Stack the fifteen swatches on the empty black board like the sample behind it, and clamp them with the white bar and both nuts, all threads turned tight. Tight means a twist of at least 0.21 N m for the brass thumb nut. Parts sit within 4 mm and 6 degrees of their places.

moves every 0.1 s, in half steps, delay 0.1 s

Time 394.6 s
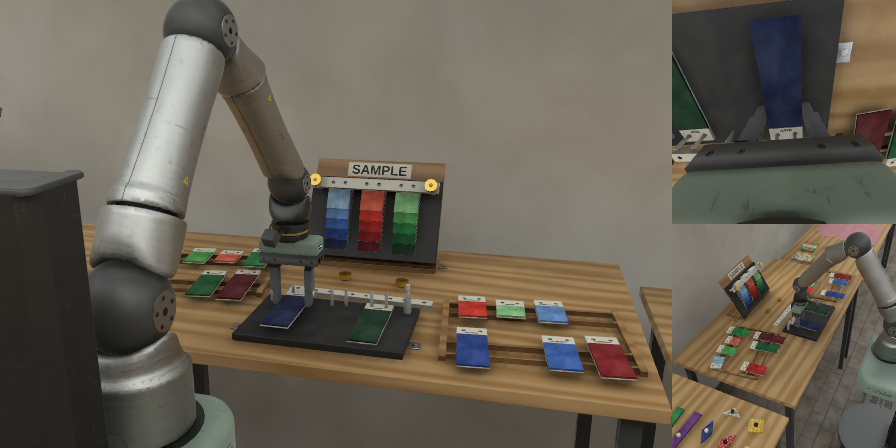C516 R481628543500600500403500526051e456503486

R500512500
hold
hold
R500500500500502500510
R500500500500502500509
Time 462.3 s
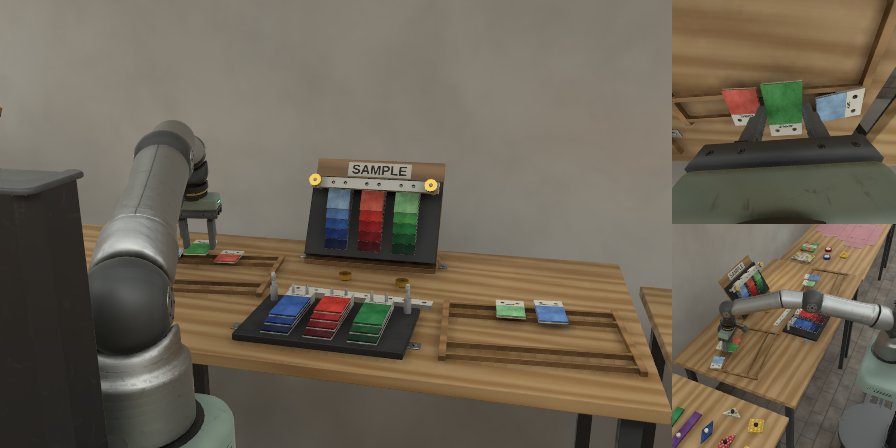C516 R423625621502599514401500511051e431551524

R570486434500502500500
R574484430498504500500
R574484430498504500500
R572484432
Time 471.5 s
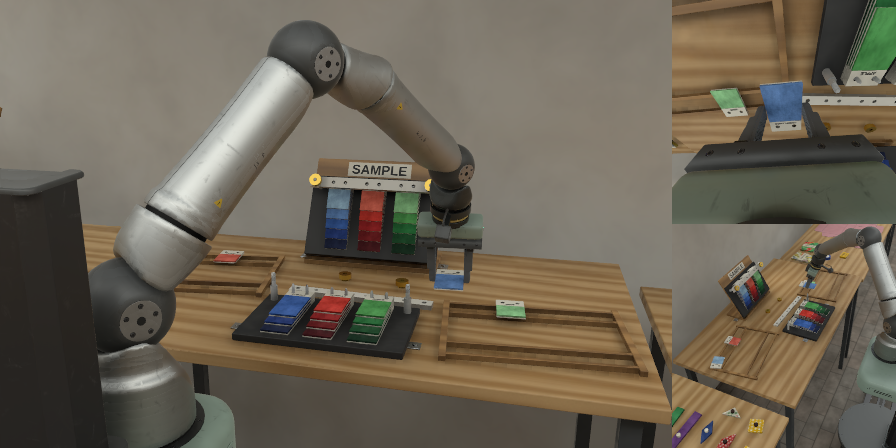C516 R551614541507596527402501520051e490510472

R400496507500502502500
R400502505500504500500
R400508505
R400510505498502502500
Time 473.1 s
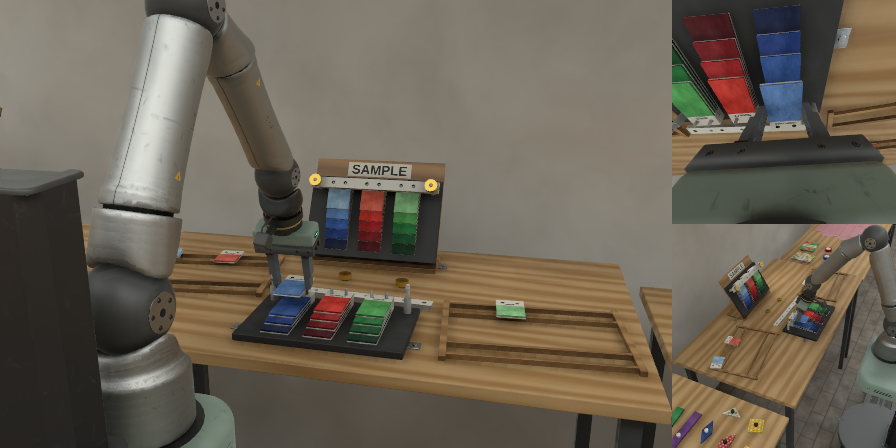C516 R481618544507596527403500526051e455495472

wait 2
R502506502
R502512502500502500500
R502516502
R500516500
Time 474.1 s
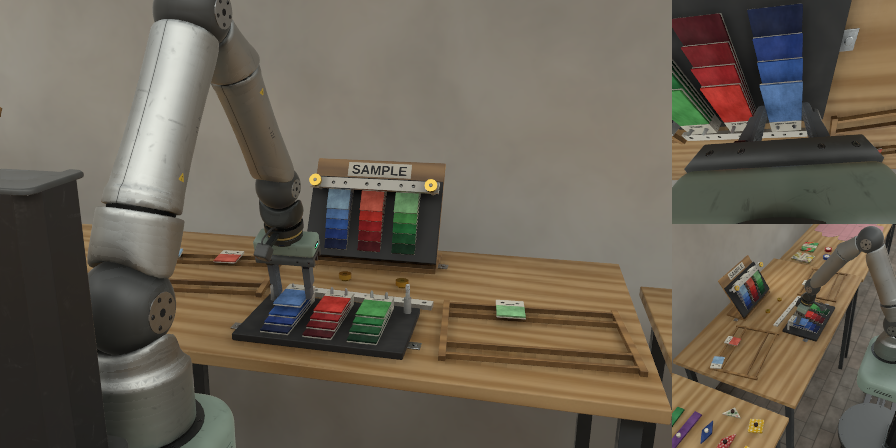C516 R481624544507596527404500526051e456497476

hold
hold
R500504500500500500510
R500504500500500500509
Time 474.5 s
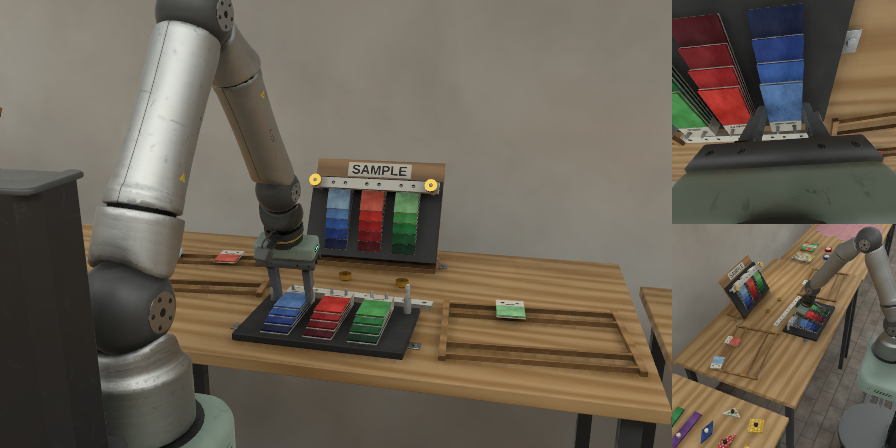C516 R481625544508596527404500526051e457497476

hold
hold
R500488500
R500468500
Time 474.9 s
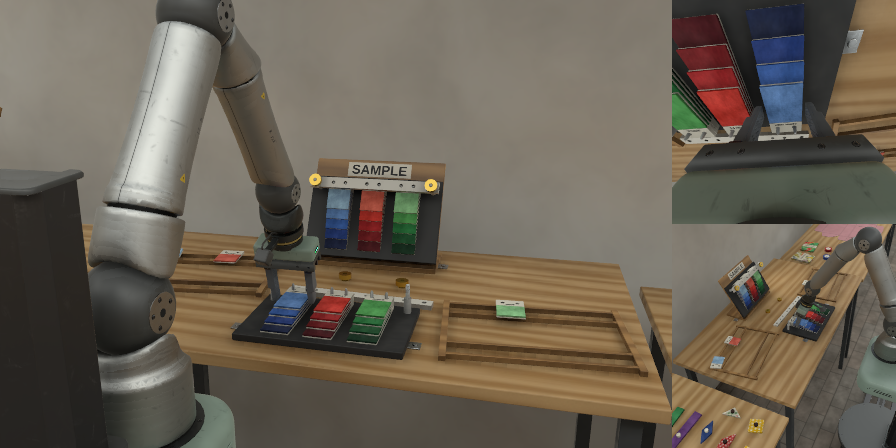C516 R481625544508596526404500526060e457497477

R486454514500498500520
R461452541500496500500
R442456562500496500500
R432466570500494500500
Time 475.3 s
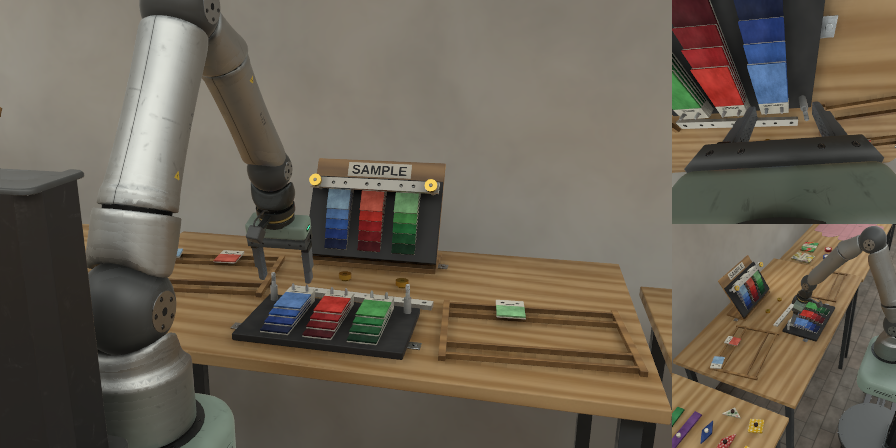C516 R475615550507596527403500525080e453495473

R430480576502492500500
R430492578502492500500
R428496578502492500500
R428498578502492500500
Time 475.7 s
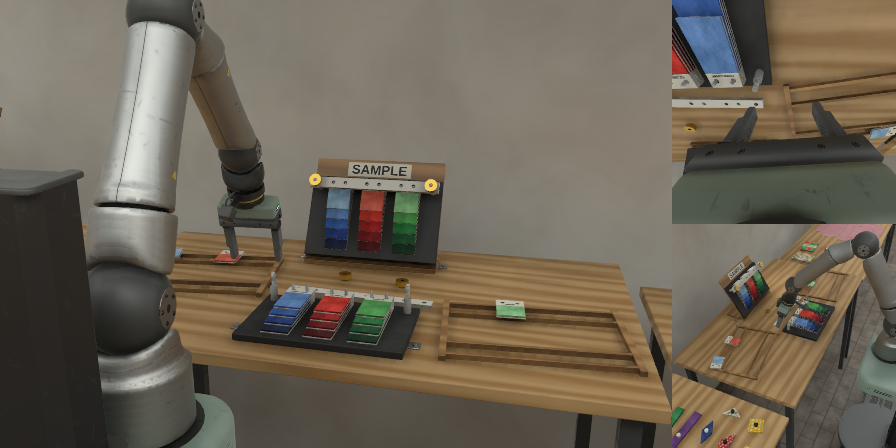C516 R460611567506596528402500519080e446497480

R428502578502490500500
R428504578502490500500
R428508576502490500500
R428512576502490500500
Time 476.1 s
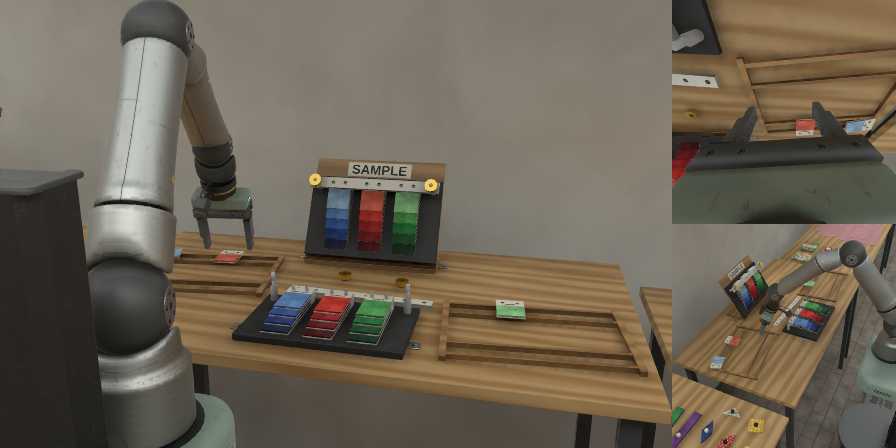C516 R443612584504596529401500512080e440504491

R428516576502490500500
R428518576502490500500
R430520576502490500500
R430522576502492500500
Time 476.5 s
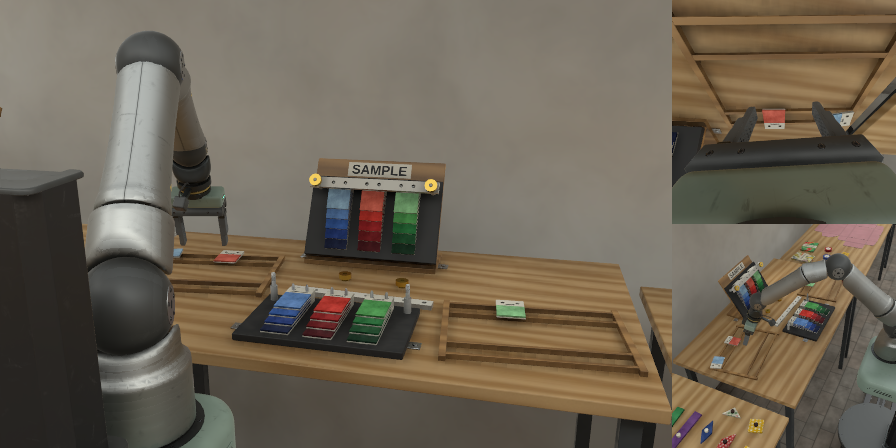C516 R427615601502595530400501504080e434515503

R430524576502492500500
R428524576502492500500
R432522574502492500500
R432520574502492500500
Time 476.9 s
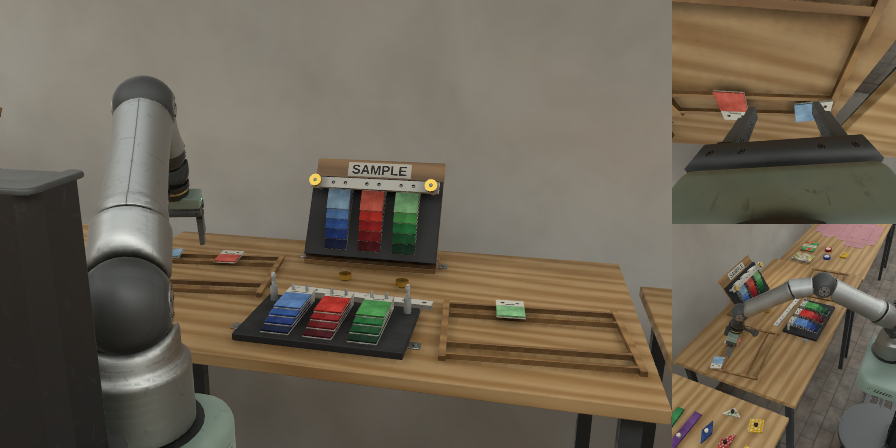C516 R411620618500595530400501498080e427532515

R444518564
R459512545502498502500
R477504527
R488502512
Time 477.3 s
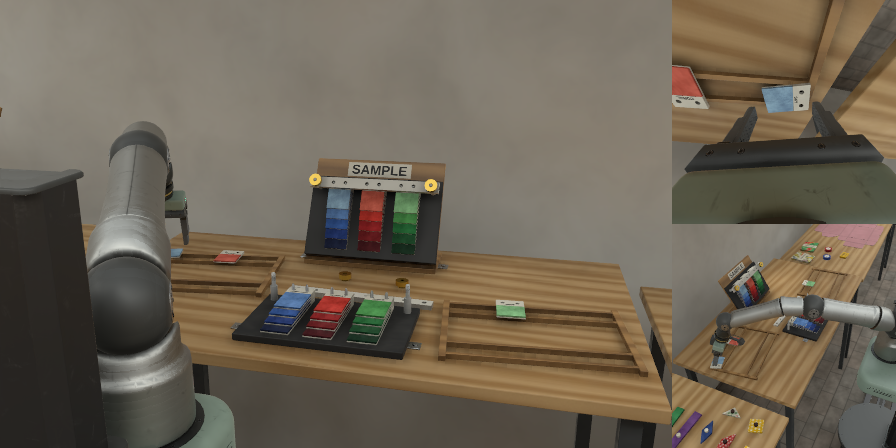C516 R400624629499595531400500495080e420554524

hold
hold
hold
hold
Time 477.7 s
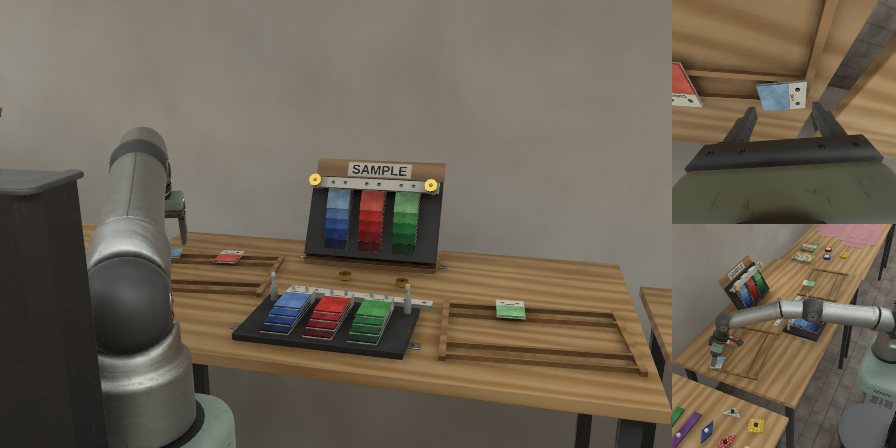C516 R399624630499595531400500495080e419558524

R500514502
R500526502502498500500
R500528500
R502518500
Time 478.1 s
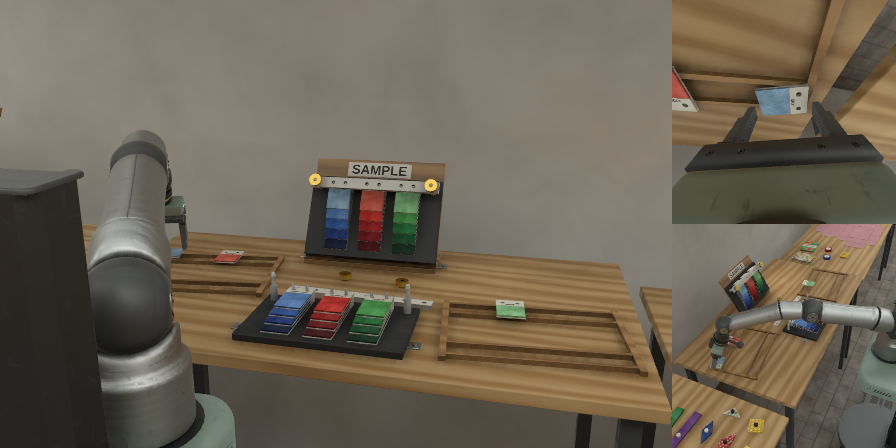C516 R399628631498595532400500494080e420559525

R500512500
R500506500500500500486
hold
hold
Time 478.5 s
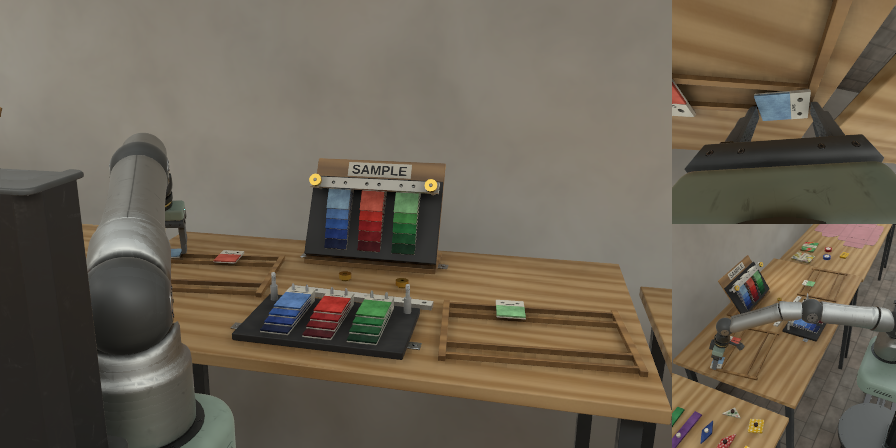C516 R399630631498595532400500494071e420559525

hold
R500496500
R500478500
R504460496500506500500
R523464479500532500500
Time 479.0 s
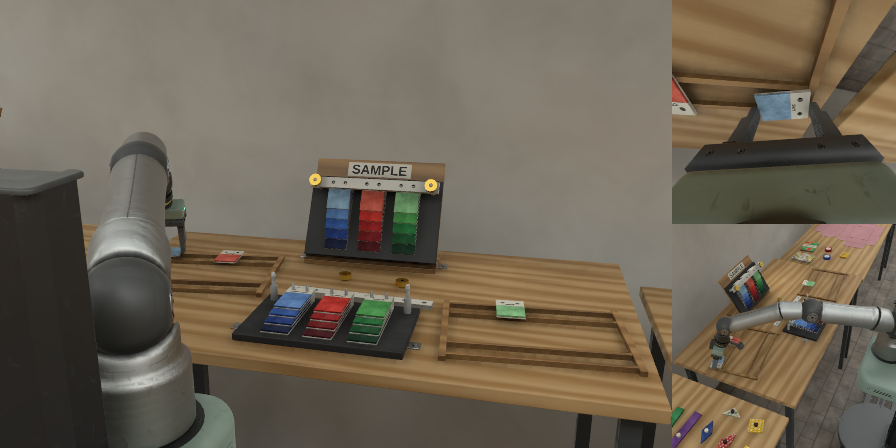C516 R399628631498595532400500494071e420558525

R547476459500558500500
R560480444500572500500
R564480438498576500500
R568480434498576500500
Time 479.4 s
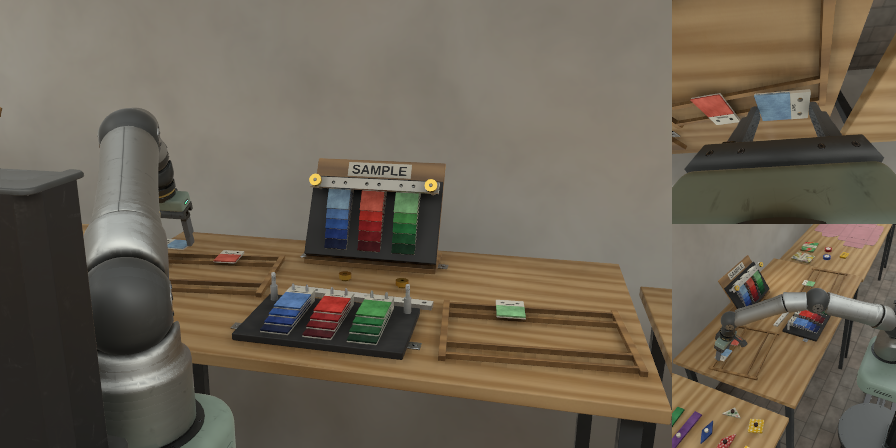C516 R408622623510595531405500532071e418543519

R572478430500576500500
R574476426500574498500
R574478424498570498500
R574478424498564500500
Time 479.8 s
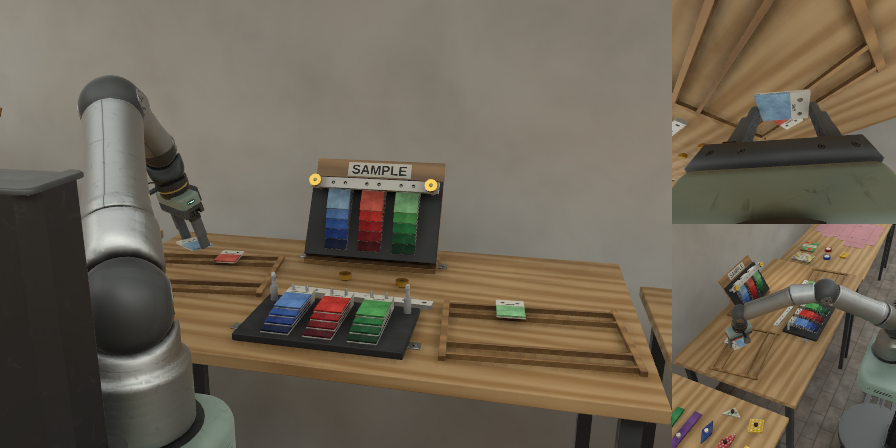C516 R424617607525595520438499579071e415530511

R572480426500558500500
R570484426500552500500
R572488424498548500500
R572490424498542500500
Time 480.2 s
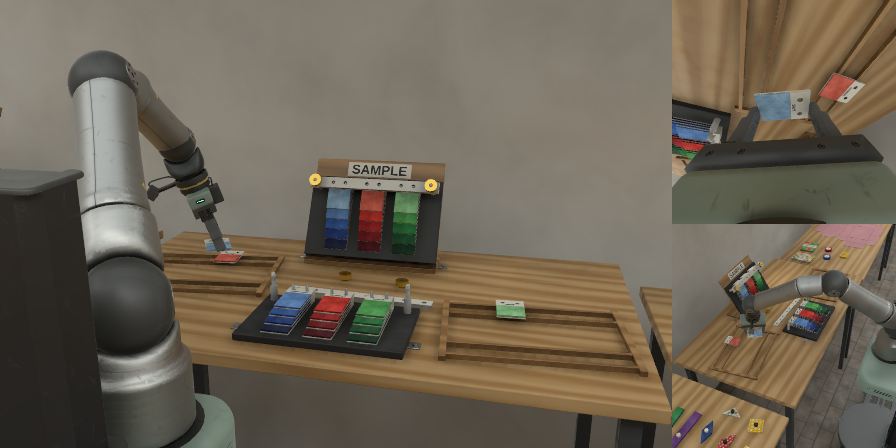C516 R441613591531595507479499598071e415520504

R572494426500536500500
R572498426500532500500
R572500426498528500500
R572500428498522500500
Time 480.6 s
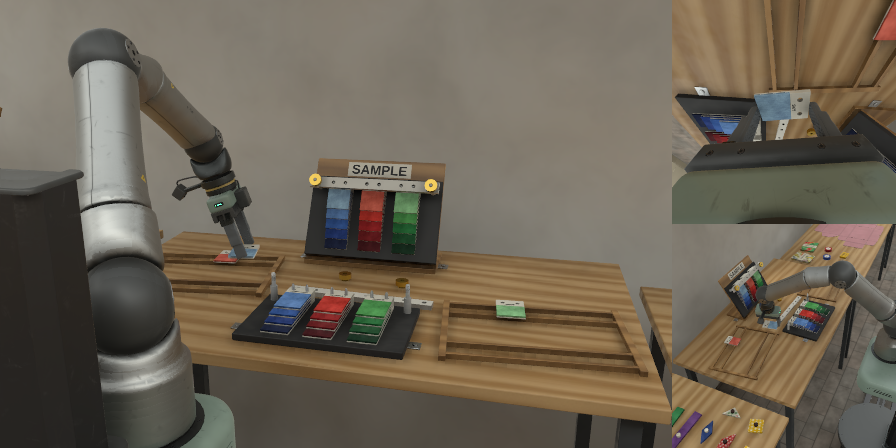C516 R457611574531595498509499600071e419513498

R572500428500518500500
R572502428500514498500
R568506430500508498500
R558516442500506500500
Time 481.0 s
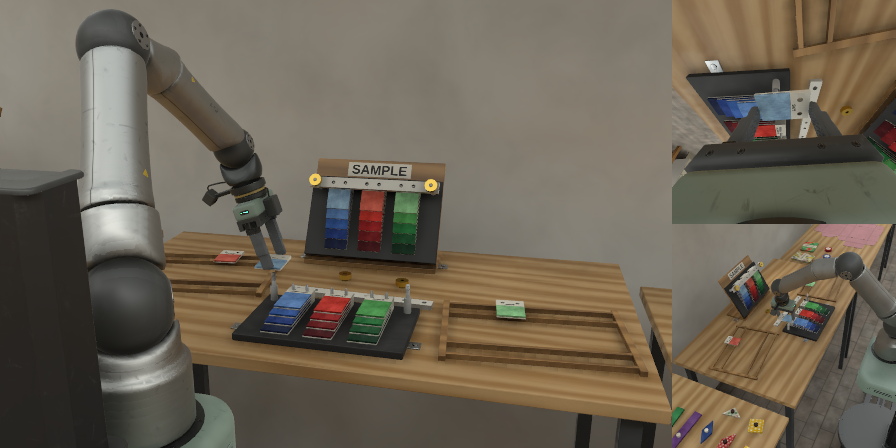C516 R473612558531595493523499597071e424507492

R543526459
R523524477
R508516492
R502510498
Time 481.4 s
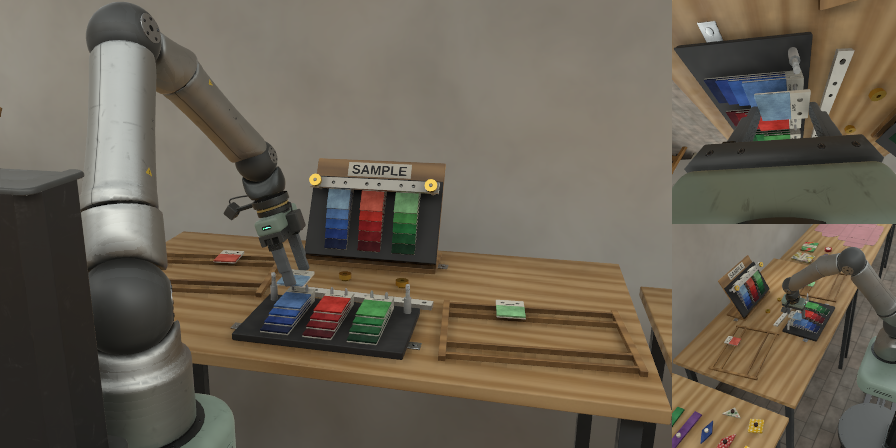C516 R483616548531595492526499597071e428505491

hold
hold
hold
R498508500
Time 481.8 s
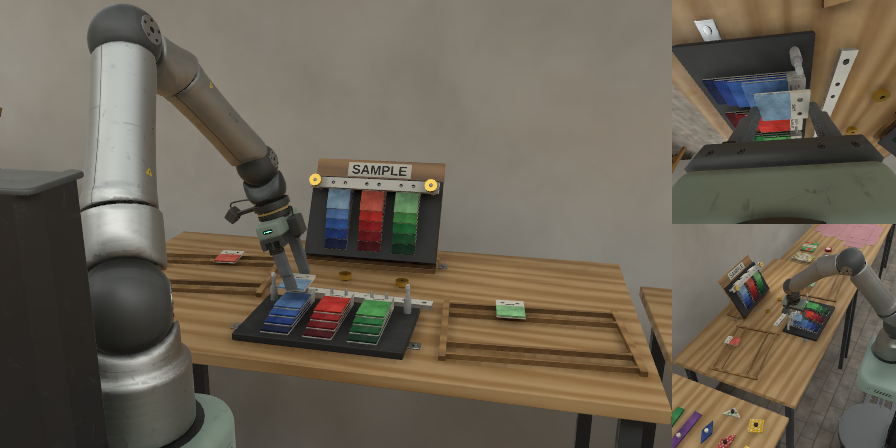C516 R483617548531595492526499597071e428506492

R496514498498500500500
R498516500
R500514500
R500514500
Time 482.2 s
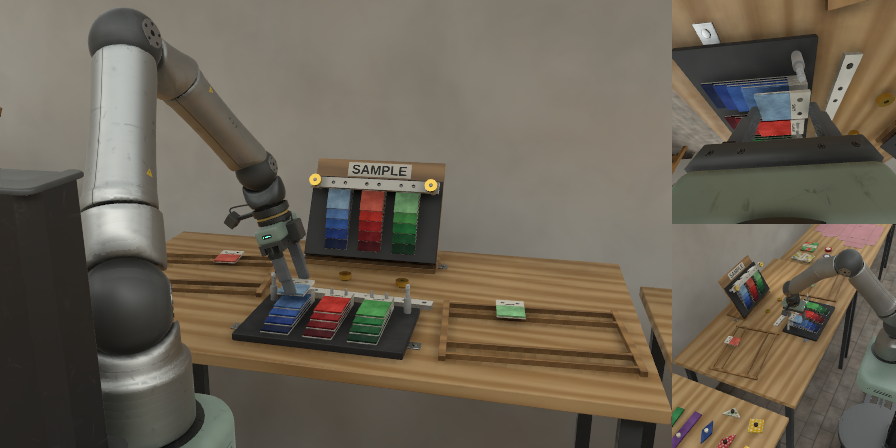C516 R483620548531595491526500597071e428507493

R500514500
R500510500
R500506500
hold
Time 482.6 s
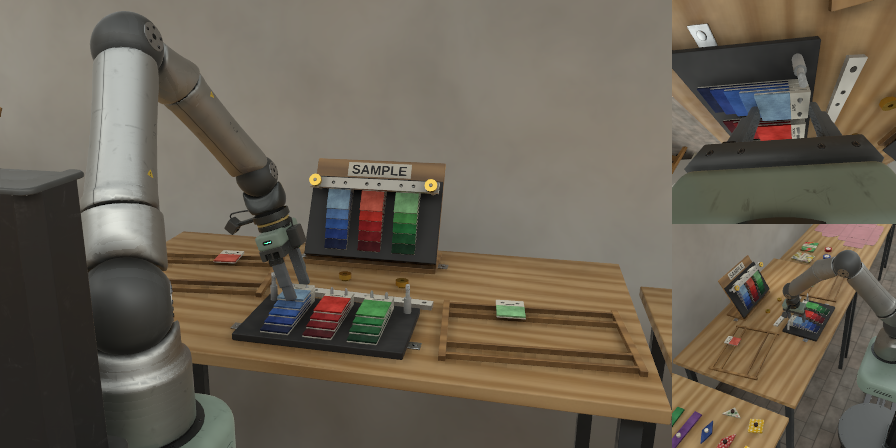C516 R483623548531595491526500597071e428508495

hold
R500500500
hold
R500500500500498500510
R500500500500498500509
hold
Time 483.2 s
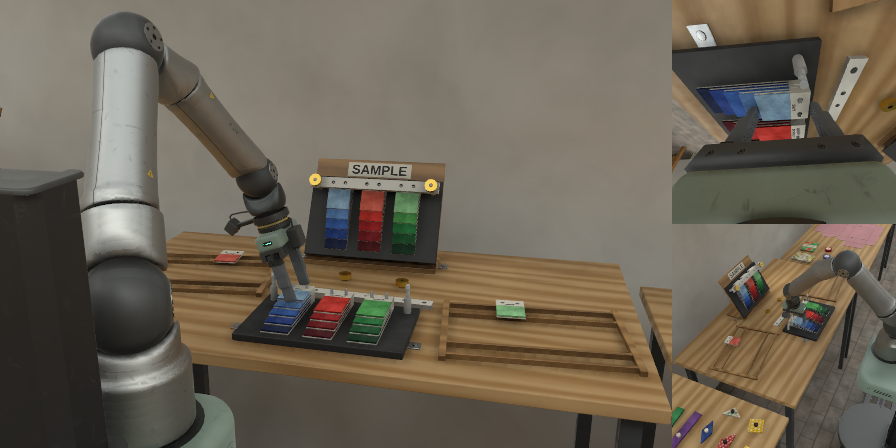C516 R483623548531595492525500597081e428508495

hold
R500496500
R500480500
R496464506500498502480
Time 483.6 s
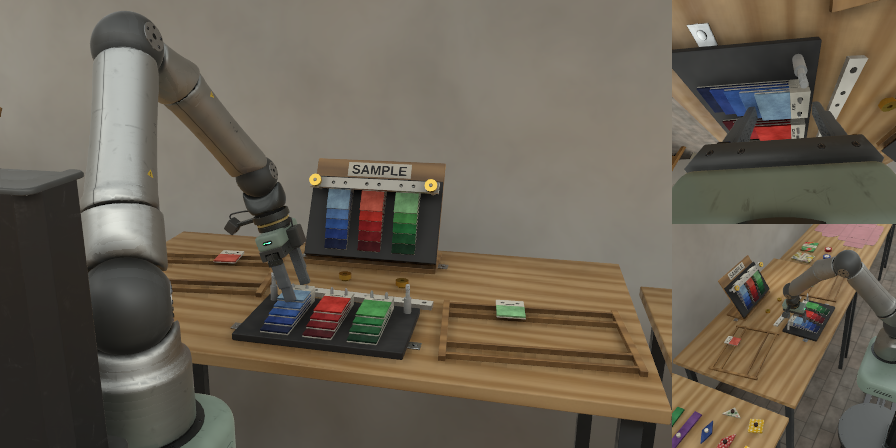C516 R483622548531595492525500597080e428508495

R479460535500480504500
R462466569500458506500
R451482586500446508500
R445494592500444510500
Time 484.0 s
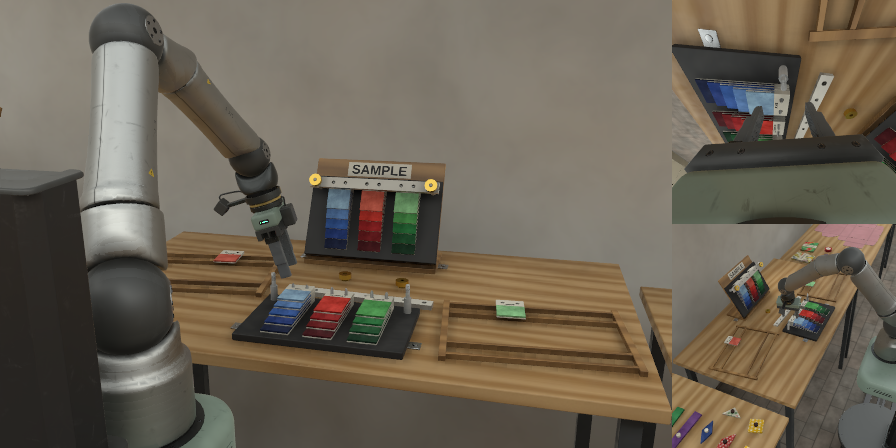C516 R477614558528596498504501600060e429506492

R443500594500442510500
R443504594498438510500
R445508592496438510500
R445510592496438508500
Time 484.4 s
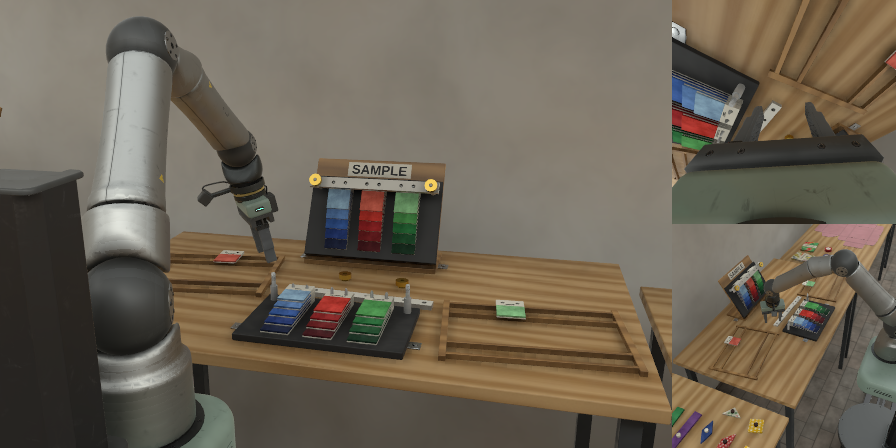C516 R464615578519598508458501591060e433510497

R443514590496438508500
R443520588494438508500
R447524588492438508500
R447526586492440506500
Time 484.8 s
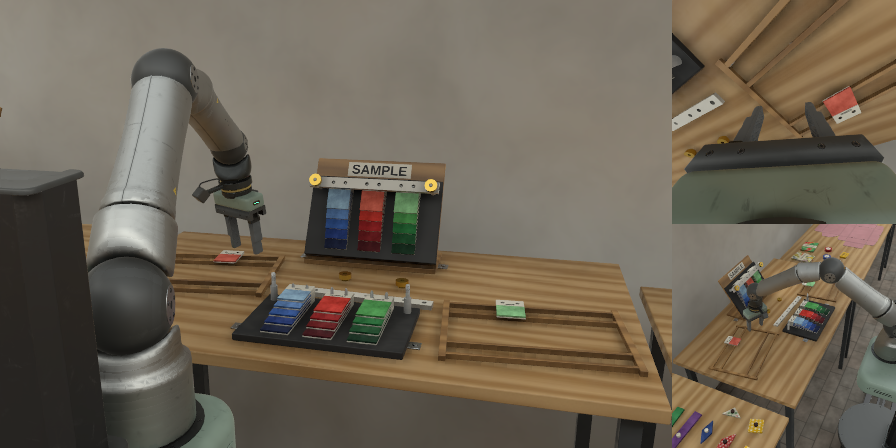C516 R451618598509599510421501561060e437521508

R449524584494444504500
R450522578494450504500
R464518561496462502500
R475512543498474500500
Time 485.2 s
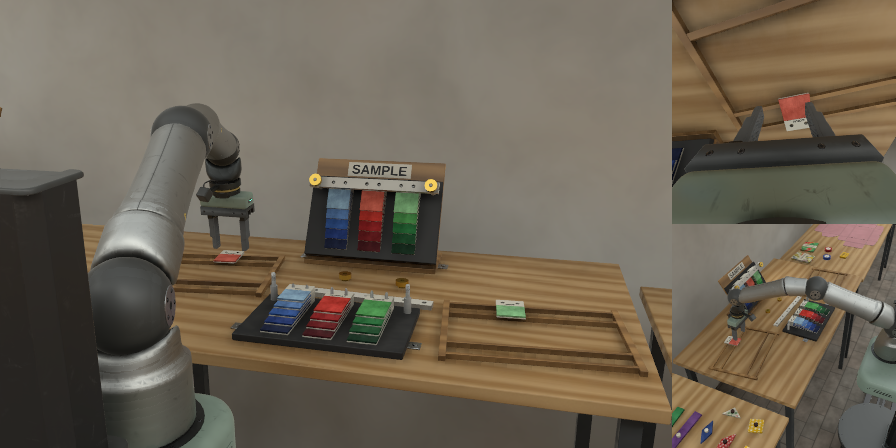C516 R440623616502600506403500525060e439544522

R485504522500486500500
R494502508
hold
R500498502
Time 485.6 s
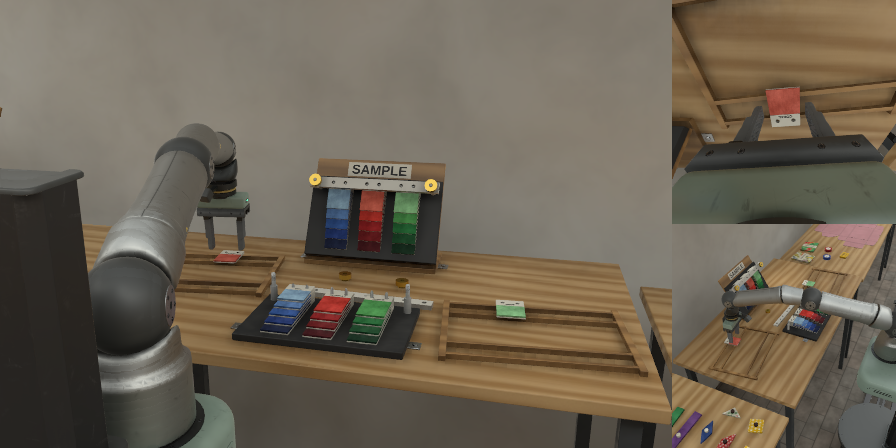C516 R437625620502600505401501516060e438557526

hold
hold
R500516500
R500530500500500502500
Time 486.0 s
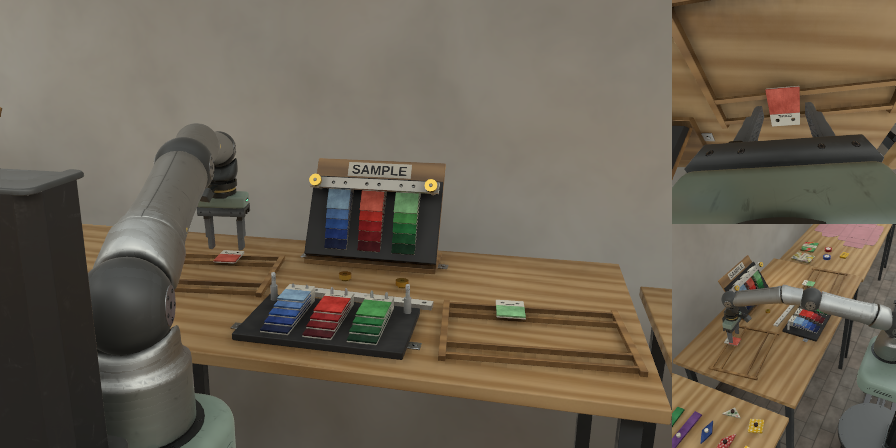C516 R437625620501600506401501516060e438558526

R500530500
R500520500
R500512500
hold
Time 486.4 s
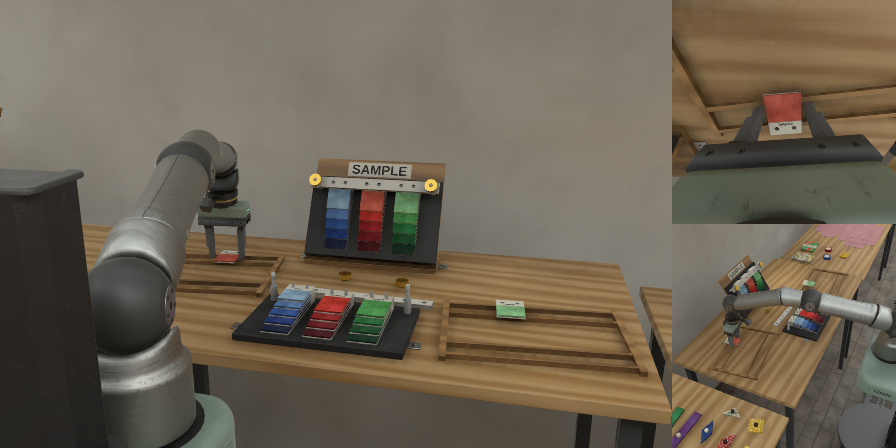C516 R437630620501600506401500516060e438559527

hold
R500500500500502500486
hold
hold
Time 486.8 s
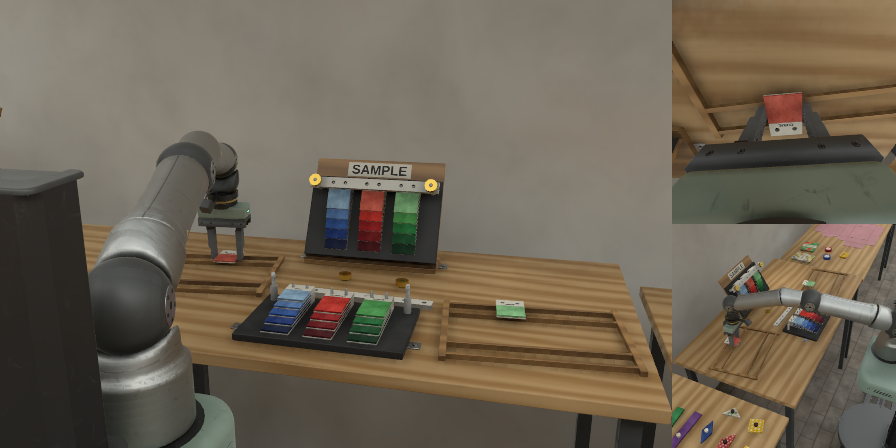C516 R437631620501600506401500517051e438560527

hold
R500496500
R500478500
R504460496
R521464475
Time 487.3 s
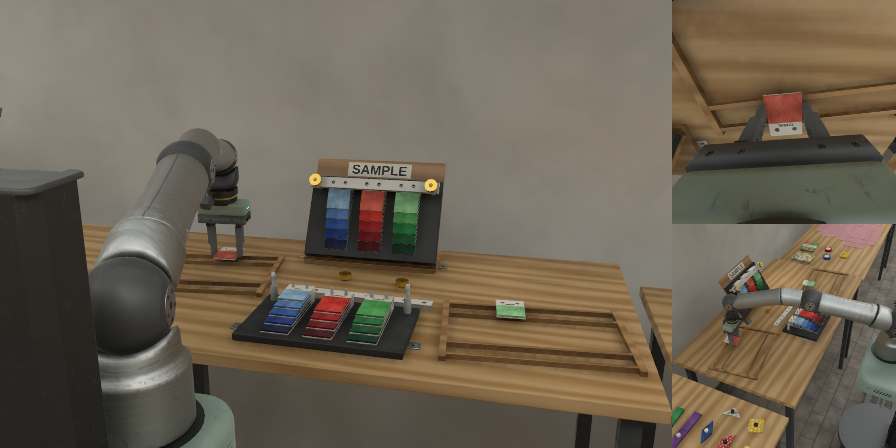C516 R438627620501600506401500517051e438559527

R538476451
R550480432500502500500
R556480424
R562480420500502500500
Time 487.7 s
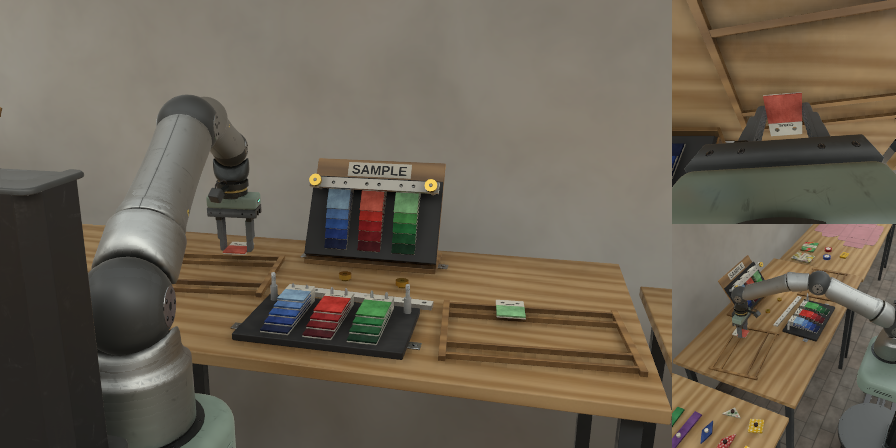C516 R446622608501600506402500517051e442540520

R564478418500504500500
R563478416
R563480416498504500500
R562484418
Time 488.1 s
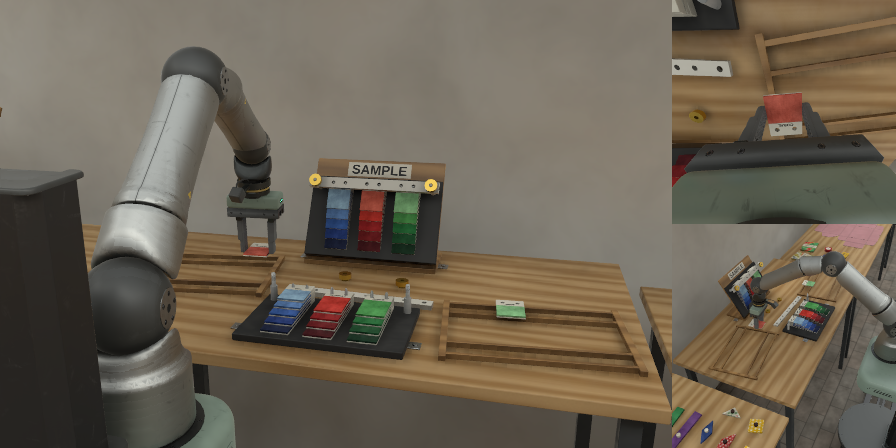C516 R461617590501600507402499520051e449521507

R562488418498504500500
R564490418
R564494418498504500500
R562498418
